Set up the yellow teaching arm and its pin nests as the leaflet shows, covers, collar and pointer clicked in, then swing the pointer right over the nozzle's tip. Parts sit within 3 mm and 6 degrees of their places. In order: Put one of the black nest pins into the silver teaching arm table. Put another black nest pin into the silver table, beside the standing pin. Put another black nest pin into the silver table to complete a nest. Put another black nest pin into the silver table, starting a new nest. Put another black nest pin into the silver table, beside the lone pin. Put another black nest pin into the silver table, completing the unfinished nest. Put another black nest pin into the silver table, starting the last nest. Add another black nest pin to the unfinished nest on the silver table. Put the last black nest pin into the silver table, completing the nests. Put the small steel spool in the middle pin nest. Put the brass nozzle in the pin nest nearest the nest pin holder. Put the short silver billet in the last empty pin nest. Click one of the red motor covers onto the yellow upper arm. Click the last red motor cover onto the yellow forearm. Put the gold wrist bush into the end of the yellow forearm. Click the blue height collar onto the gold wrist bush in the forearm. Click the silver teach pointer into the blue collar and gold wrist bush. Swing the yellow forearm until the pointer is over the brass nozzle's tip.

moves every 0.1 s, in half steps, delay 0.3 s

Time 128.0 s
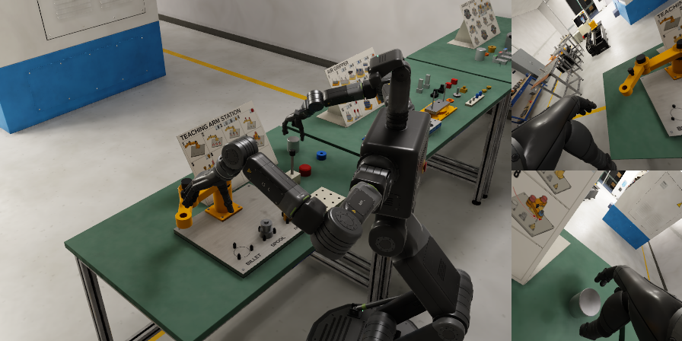C532 R532788776500600500428500569080t515499624i524595626m506594625r490540566l479539559e625719746 L458713543500600500591500459096t515512623i521394624m504394625r487393622l472396602e536699490

R498524502i500496500m500495500
R500530500t500505500i500496500m500495500
R500528500t500505500i500496500m500495500
R500520500t500505500i500496500m500495500
R500510500t500505500i500496500m500495500
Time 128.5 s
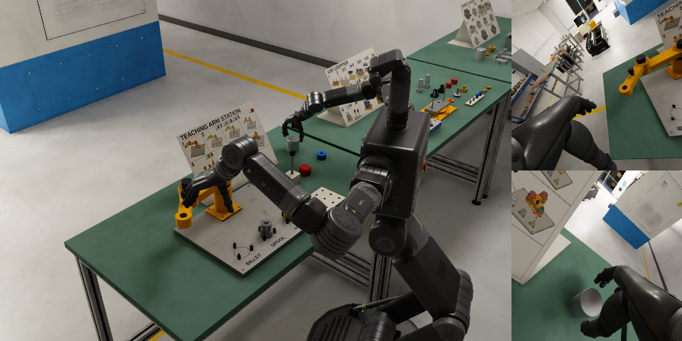C532 R532791776500600500428500569071t515504624i524591626m506590625r490540566l479539559e624720746 L458713543500600500591500459096t515512623i521394624m504394625r487393622l472396602e536699490

Rt500505500i500496500m500495500
Rt500505500i500496500m500495500
Rt500504500i500495500m500498500
Rt500504500i500495500m500500499
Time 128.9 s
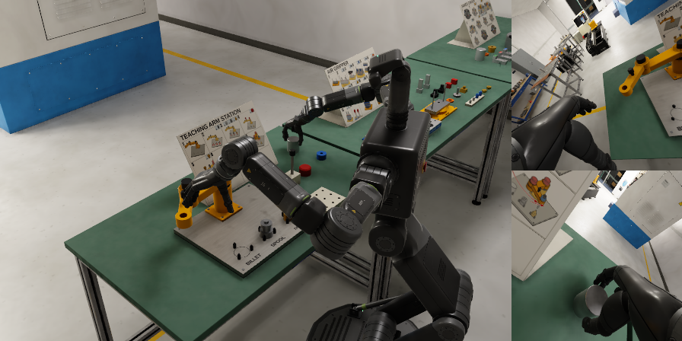C532 R532795776500600500428500569060t515510624i524586626m506584625r490540566l479539559e623721746 L458713543500600500591500459096t515512623i521394624m504394625r487393622l472396602e536699490

Rt500499500i500495500
Rt500503500i500498500m500497500
Rt501515498i499493499m500491499r500500498l500500498
Rt502526495i499488498m500487498r500500497
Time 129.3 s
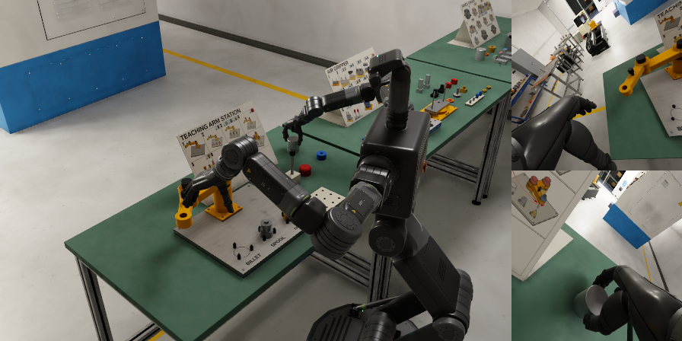C532 R532795776500600500428500569052t515514624i524580626m506582625r490540566l479539559e623721746 L458713543500600500591500459096t515512623i521394624m504394625r487393622l472396602e536699490

Rt502529494i499486498m500486497r500500497l501500497
Rt502530493i499485497m500485496r500500497
Rr500500497l501501498
R500488500r500500497l500500498
R500476498i498485498m499485496r500500497l500500498
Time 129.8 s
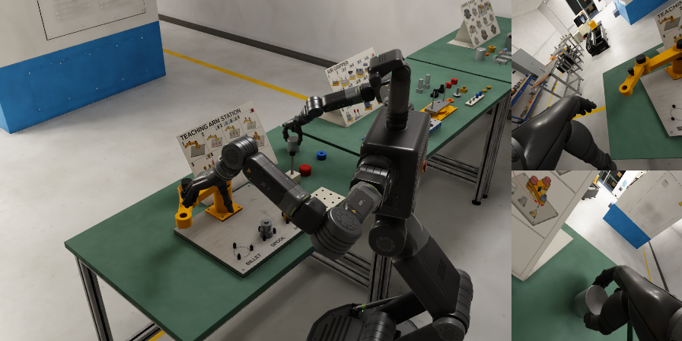C532 R532795776500600500428500569049t515516624i524579625m506580625r490540563l479539557e623721746 L458713543500600500591500459096t515512623i521394624m504394625r487393622l472396602e536699490

R496452488
R490436472r500501497l500501498
R477432442
R469442414
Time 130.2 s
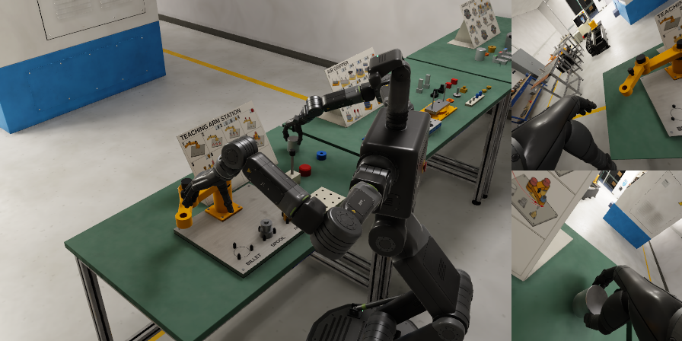C532 R532794776500600500428500569048t515516624i524578625m506580625r490540560l479540554e624721746 L458713544500600500591500459096t515512623i521394624m504394625r487393622l472396602e536699490

R462454397r499501499l500501498
R460462393
R460466393
R458464391498500500500r500501499e442496499
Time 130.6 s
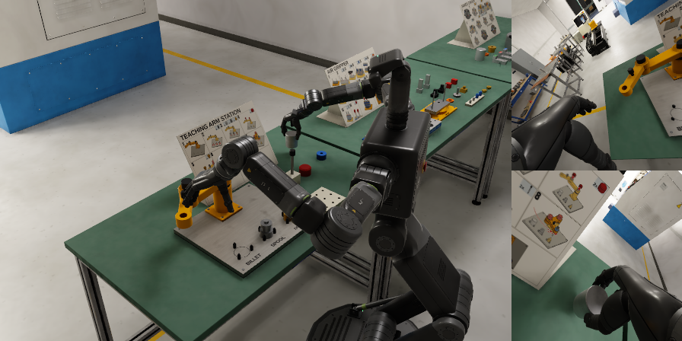C532 R528783766500600500428500569048t515516624i524579625m506580625r490541557l479541552e624719746 L459713544500600500591500459096t515512623i521394624m504394625r487393622l472396602e536699490

R460466393e436492497
R460466393e432492495
R462466391e422498489
R462466395e418494485
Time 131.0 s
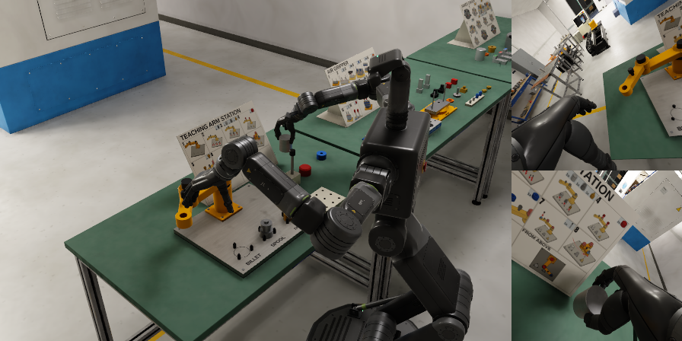C532 R520776745500600500428500569048t515516624i524579625m506580625r490542556l478542551e615719746 L458713543500600500591500459096t515512623i521394624m504394625r487393622l472396602e536699490

R464476399500500500500
R467490409
R477510434
R487524466
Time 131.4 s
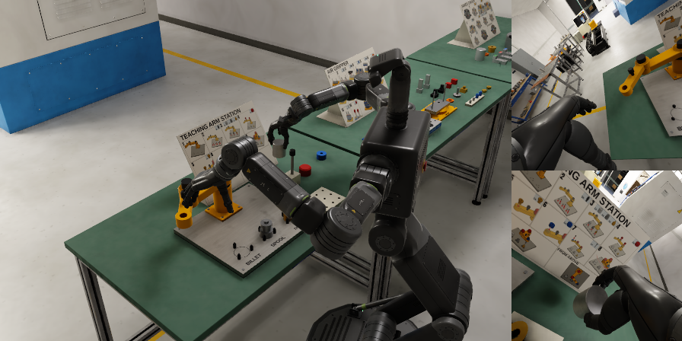C532 R512770724500600500428500569048t515516624i524579625m506580625r490543556l478542551e601718745 L458713543500600500591500459096t515512623i521394624m504394625r487393622l472396602e536698490

R498524488
R500510496
hold
R502498498
